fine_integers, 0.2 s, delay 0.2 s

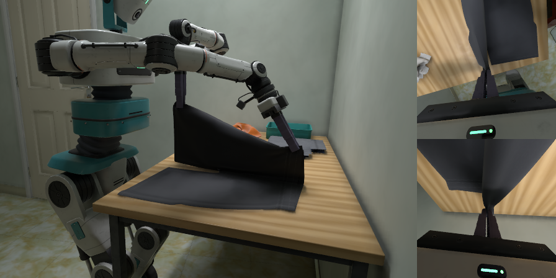R 693 22 914, 54 -5 -84, 10 100 0, 4. L 285 66 1020, 0 0 -100, -10 -99 0, 4. Base. Camera 732 -844 1120, -34 91 -22, 94 35 2
69343,2247,91441,1267,25666,-347,440,28548,6648,101951,-31372,1594,-76,370,0,0,0

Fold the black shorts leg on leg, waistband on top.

69297,3762,91405,1043,25675,-281,164,28374,7253,101927,-31346,1340,-58,0,33,1,-103
